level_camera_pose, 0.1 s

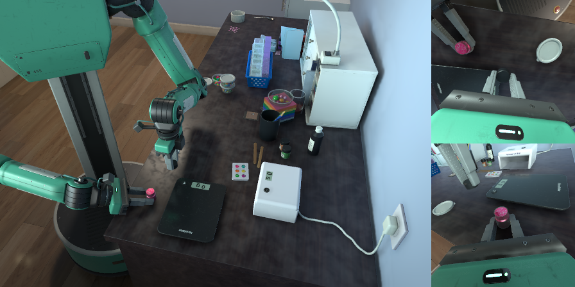R -216 843 665, 88 39 26, 28 0 -96, 30. L -143 778 758, 1 100 0, 29 0 96, 30. Camera 857, 0 68 74, 100 0 0
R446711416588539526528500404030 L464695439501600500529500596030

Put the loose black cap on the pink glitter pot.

R446711416588539526528500404021 L456694427500600499499501600000
